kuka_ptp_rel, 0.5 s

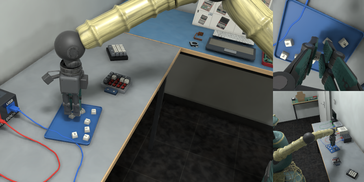R joints 122 9 50 83 -50 -65 25, 810 68 63, 0 0 -100, 47 -88 0, 14. Torso joints 485. Camera 339 600 670, 34 -73 -60, -87 -48 10

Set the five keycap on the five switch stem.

PTP_REL {A1 7.40, A2 4.89, A3 -11.18, A4 5.73, A5 6.60, A6 4.80, A7 34.55}
GRIP(9.5)
